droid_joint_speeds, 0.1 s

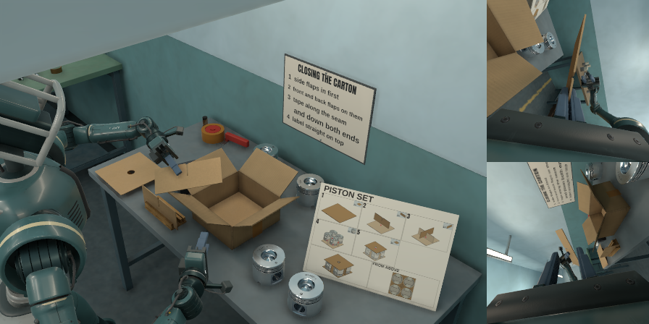R joints -1 48 -14 120 -60 30 20, 434 -135 293, 51 86 0, 0 0 -100, 33. L joints 32 63 -31 107 -54 55 -1, 455 177 319, 22 -91 -34, -42 -40 81, 2. Torso joints 451. Base. Camera 166 -1094 1228, 31 77 -56, 92 -39 -2

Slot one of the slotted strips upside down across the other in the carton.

[0.00, 0.00, 0.00, 0.00, 0.00, 0.00, 0.00, 0.70, 0.22, -0.48, -0.40, 0.18, -0.43, -0.78, 0.93, 1.00, 0.000, 0.000, 0.000, 0.00]
